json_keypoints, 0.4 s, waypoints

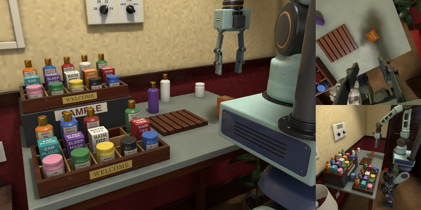R 339 -84 1015, 0 0 -100, -23 -97 0, 60. Base. Camera -311 536 1192, 83 -45 -33, -48 -88 -2
{"arm": {"points": [339.4, -84.0, 1134.5, 348.3, -45.3, 1014.4, 330.2, -123.5, 1014.7]}, "base": [0.0, 0.0, 0.000]}

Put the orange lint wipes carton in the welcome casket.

{"arm": {"points": [402.9, -138.5, 1036.9, 397.6, -99.0, 916.8, 408.0, -178.6, 916.9]}, "base": [-0.1, -0.1, 0.000]}
